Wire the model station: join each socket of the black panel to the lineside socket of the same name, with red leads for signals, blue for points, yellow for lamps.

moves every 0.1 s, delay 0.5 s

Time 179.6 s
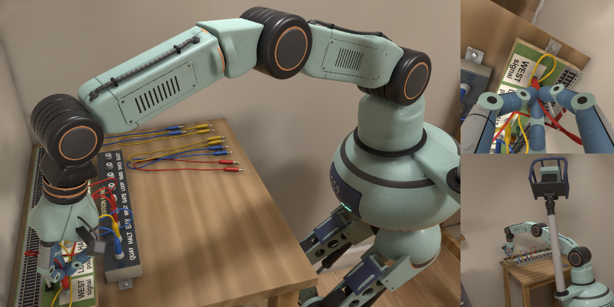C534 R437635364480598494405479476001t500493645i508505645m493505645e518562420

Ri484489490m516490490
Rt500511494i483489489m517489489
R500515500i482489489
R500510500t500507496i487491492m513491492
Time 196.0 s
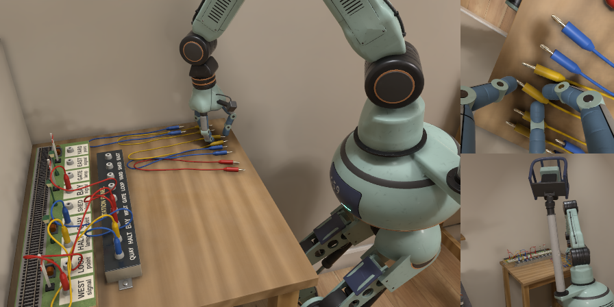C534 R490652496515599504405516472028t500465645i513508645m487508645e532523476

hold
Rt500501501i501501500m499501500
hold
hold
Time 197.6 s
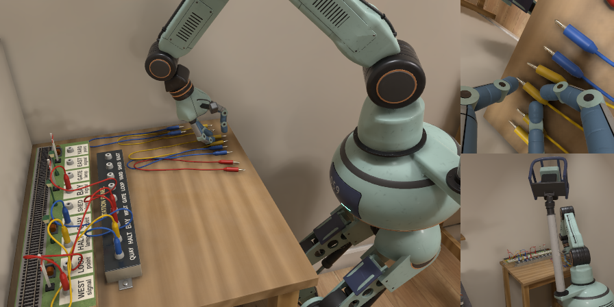C534 R490653496545589513415546475025t500466646i512506643m487505643e520534475

R502495501496501514500i499500500m502500500
R502496502497501512500
R500502501498501508500
R500507500
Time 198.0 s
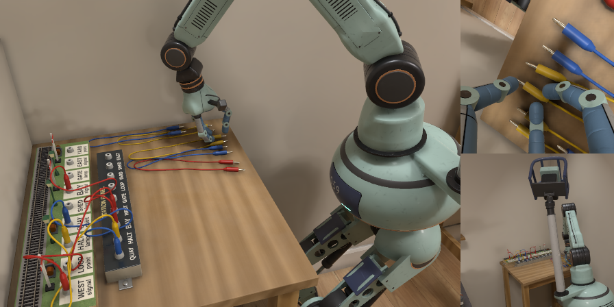C534 R491652496527596507407528474028t500466646i514508644m485507644e528526475

R500508500
R499506500
R499505500m500500501
R500506499
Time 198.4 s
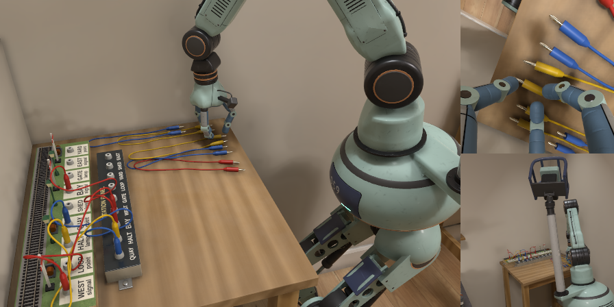C534 R491650496507600501403507476027t500466646i513508645m487508644e537520476

Rm499500501
Rm499501501
Rm498501501
R499504500500500500500
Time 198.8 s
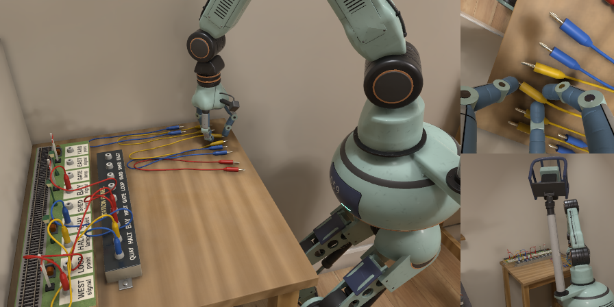C534 R491652496504600500403504476027t500466646i513508645m487508644e536520476

Rm497501501
Rm497501501
hold
hold
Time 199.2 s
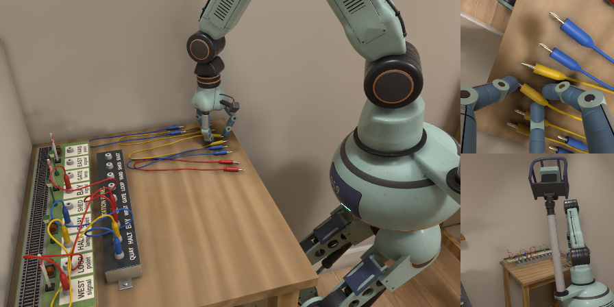C534 R491653496505600501403505476027t500466646i513508645m487508645e536521476

Ri499499500m498501501
R500505500
Ri499498500
Ri500498500m498500501
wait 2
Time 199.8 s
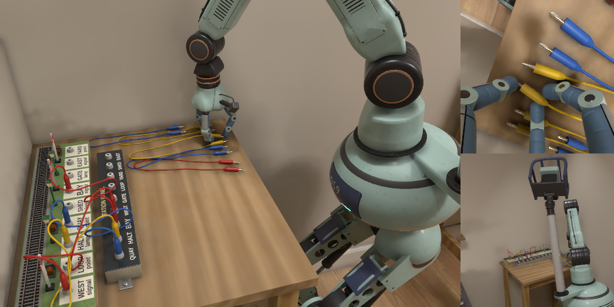C534 R491653496505600501403505476027t500465646i513508645m487508645e535521476

Ri499499500m500499500
hold
hold
hold
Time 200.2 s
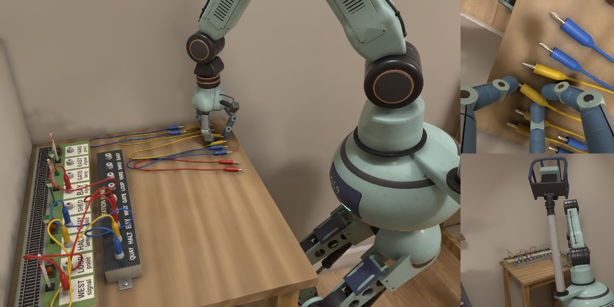C534 R491653496505600501403505476027t500466646i513507645m487508645e535521476

hold
Rt500499500
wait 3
R499504499502500492500
R498503499504500484500
R498503499504500481500
R499503499504500481500
R499503500505500481500
R499503500505500480500i501501501
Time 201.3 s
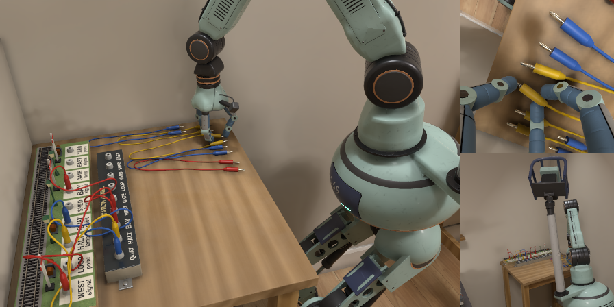C534 R491653496505600501403505476026t500465646i512506644m487507644e535521476

R499503500505500480500m499501501
R499503500505500480500
R499503500505500480500
R499503500505500482500
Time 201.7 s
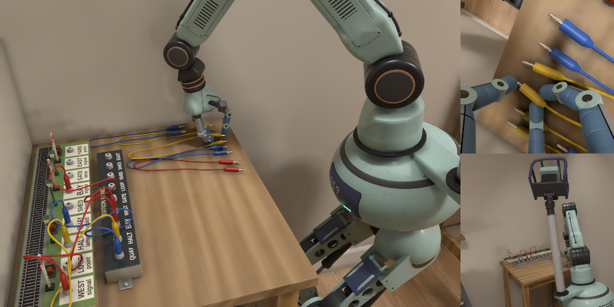C534 R490653496529595507408530476025t500465646i511506644m488506644e527528476

R500503500503500488500
R501502500
hold
hold
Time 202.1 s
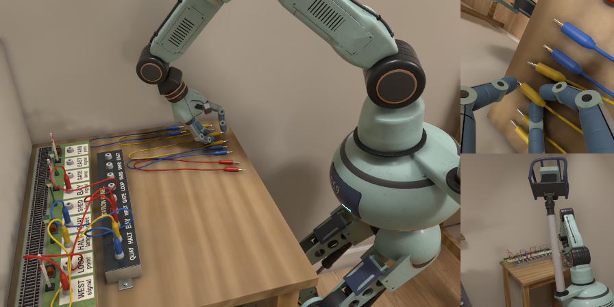C534 R490652496555582513420557480025t500465646i512505644m488505644e516540475

hold
Rt500501501i504504503m496505503
Rt500504501
hold
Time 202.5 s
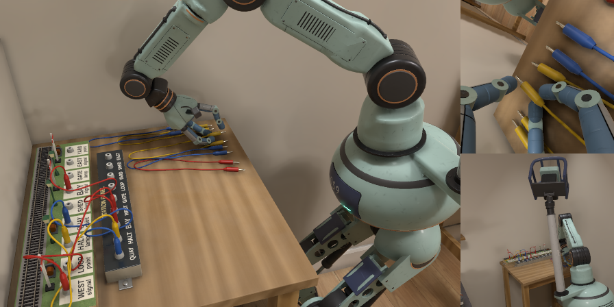C534 R490652496568571517431571482025t500465646i512505644m488505644e509549475

Rt500505500
Rt500506500
Rt500506500
Rt500506500
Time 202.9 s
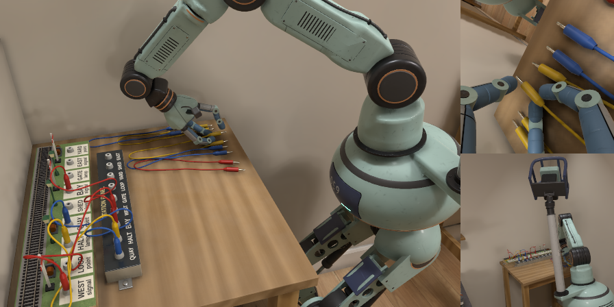C534 R490652496569571517431571482025t500465646i512505644m488505644e509549475

Rt500506500
Rt500506500
Rt500506500
Rt500506500
